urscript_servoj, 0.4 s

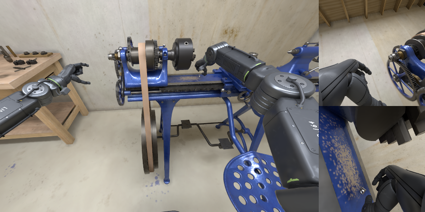R joints 98 29 -97 42 82 -49 -9, 765 -311 27, 20 -31 -93, 94 34 9, 15, tips 14 20 90, 14 58 91, 5 37 63, -8 34 56, -18 33 50. L joints 71 65 -69 89 -39 1 138, 677 298 89, 69 -49 -54, -61 0 -79, 48, tips 12 2 104, 13 -81 105, 5 -37 62, -9 -34 56, -18 -33 50. Torso joints 611. Camera 138 -6 349, 74 -6 -68, -8 -100 0
servoj([1.7141, 0.5140, -1.6972, 0.7332, 1.4376, -0.8509, -0.1521]) # right
rq_move(207) # right
set_thumb([0.014, 0.020, 0.090]) # right
set_index([0.014, 0.058, 0.091]) # right
set_middle([0.005, 0.037, 0.063]) # right
set_ring([-0.008, 0.034, 0.056]) # right
set_little([-0.018, 0.033, 0.050]) # right
servoj([1.2399, 1.1406, -1.2085, 1.5570, -0.6788, 0.0152, 2.4150]) # left
rq_move(102) # left
set_thumb([0.012, 0.002, 0.104]) # left
set_index([0.013, -0.081, 0.105]) # left
set_middle([0.005, -0.037, 0.062]) # left
set_ring([-0.009, -0.034, 0.056]) # left
set_little([-0.018, -0.033, 0.050]) # left
set_torso([0.611])

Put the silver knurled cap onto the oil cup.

servoj([1.6926, 0.4824, -1.6875, 0.6745, 1.4449, -0.8327, -0.1813]) # right
set_thumb([0.014, 0.019, 0.090]) # right
set_little([-0.018, 0.033, 0.051]) # right
servoj([1.2390, 1.1401, -1.2069, 1.5564, -0.6790, 0.0161, 2.4147]) # left
set_thumb([0.012, 0.001, 0.104]) # left
